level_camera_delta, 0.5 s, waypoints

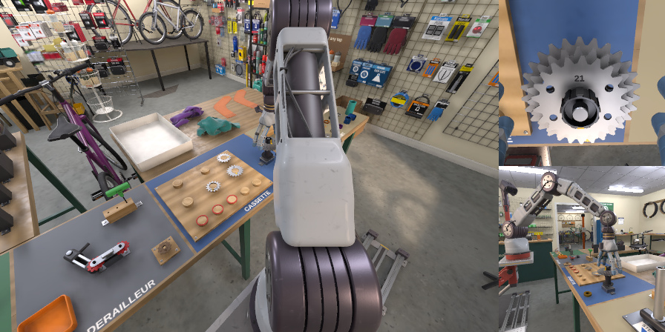R 90 514 761, 1 100 0, 72 0 69, 126, tips 18 -75 146, 18 73 147, -18 73 147, -18 -73 146. Base. Camera 631, 0 67 75, 100 0 0

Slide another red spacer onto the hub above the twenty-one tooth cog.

R473473455514500501500t500503500i500499500m500499500r500501500
